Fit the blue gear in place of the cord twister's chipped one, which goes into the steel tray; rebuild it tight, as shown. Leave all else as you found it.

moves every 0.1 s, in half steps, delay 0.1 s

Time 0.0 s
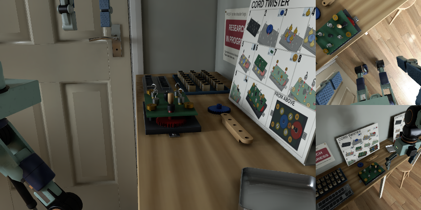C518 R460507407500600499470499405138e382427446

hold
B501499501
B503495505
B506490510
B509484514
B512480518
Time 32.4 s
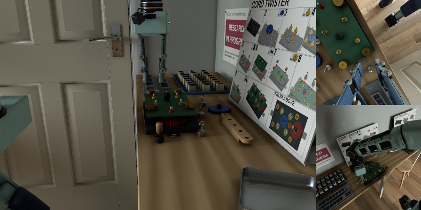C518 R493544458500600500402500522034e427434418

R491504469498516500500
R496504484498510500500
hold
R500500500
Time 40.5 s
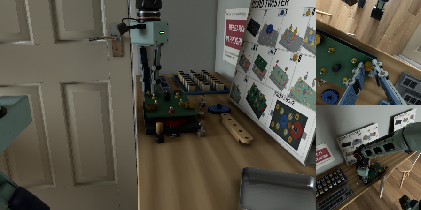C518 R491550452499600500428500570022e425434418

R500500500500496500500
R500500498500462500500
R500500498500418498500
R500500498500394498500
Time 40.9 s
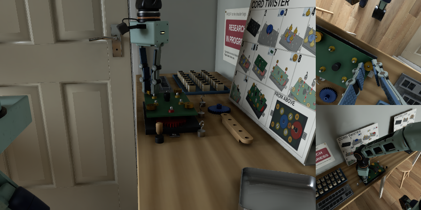C518 R491550452500600500416500554022e425434417

R500500500500388500500
R500500500500388500500
R500500498502390500500
R500500498502388500500
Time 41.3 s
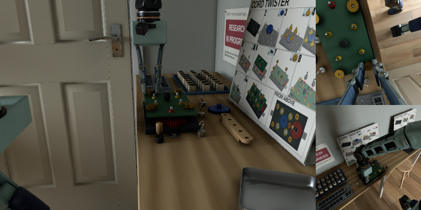C518 R491550452500600500404500473022e427434414

R500500498500388500500
R500500500500390500500
R500500498500390500500
R498500498502388500500
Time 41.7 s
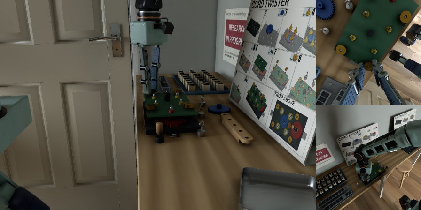C518 R491550452500600500447500415022e428434412

R498500498502388500500
R498498498502390500500e512502477
R498498498500390500500
R498500498500390500500
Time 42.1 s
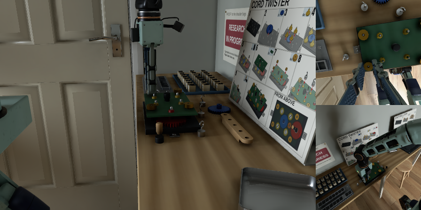C518 R491550452500600500529500404022e431434408

R498500498502388500500
R498500498502390500500
R498500498500388500500
R498500498500390500500
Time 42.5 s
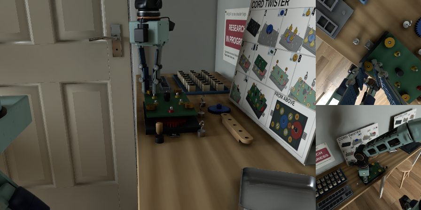C518 R491550452500600500591500458022e433435404

R498500498500388500500
R498500498500388500500
R498500498500388500500
R498500498502388500500
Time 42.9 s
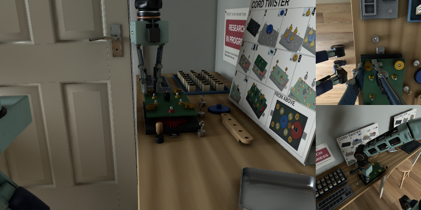C518 R491550452500600500592500540022e436436400

R498500498502388500500e521512466
R498500498502390500500
R498500498502394500500
R498500498500428500500
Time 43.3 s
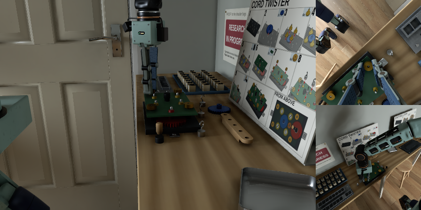C518 R491550452500600500531500595022e440439394

R498500498500470500500
hold
hold
R498500498500502502512
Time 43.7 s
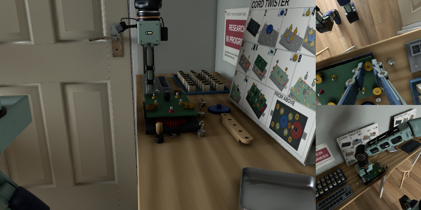C518 R491550452500600500498500600022e442440391

hold
hold
hold
R500500500500504500500
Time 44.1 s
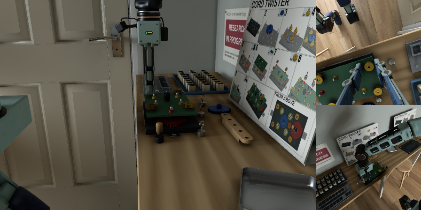C518 R491550452500600500498500600034e442440391

R500500500500538500500
R500500500500582500500
R500500502500606500500
R500500500498612500500
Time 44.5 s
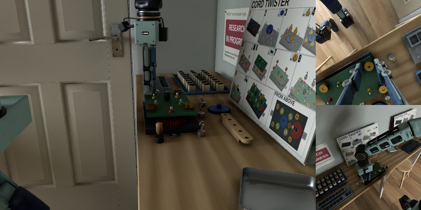C518 R491550452500600500529500596034e440439393

R500500500498612500500
R500498500498610500500
R500500500500610500500
R502500502500610500500
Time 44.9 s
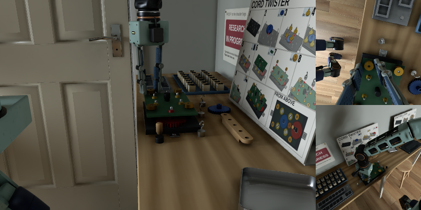C518 R491550452500600500591500542034e436436400

R500500500498612500500
R500498500498610500500
R500500500500612500500
R500500500500608500500
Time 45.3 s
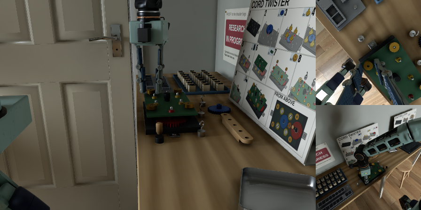C518 R491550452500600500591500459034e433435405

R500500500500610500500
R500500500500612500500
R500500500500612502500
R500500500500612502500
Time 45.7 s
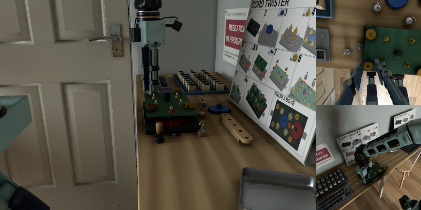C518 R491550452500600500531500405034e430434408

R500500500498608500500
R500500500498610500500
R500500500500612500500e495500509
R502500500500612500500
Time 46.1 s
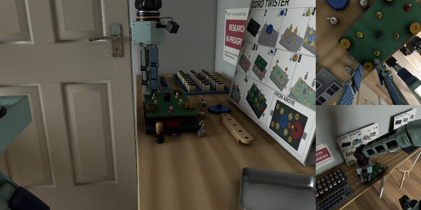C518 R491550452500600500450500413034e428434412

R500500500500610500500
R500500502500612500500
R500500500500610502500
R500500498500612502500
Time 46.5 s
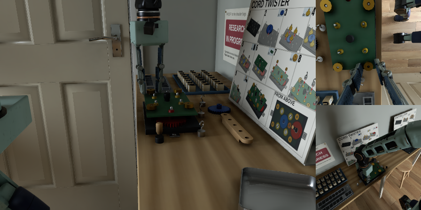C518 R491550452500600500402500481034e426433415

R500500500498612500500
R500498500498606500479
R500500500500572500500
hold
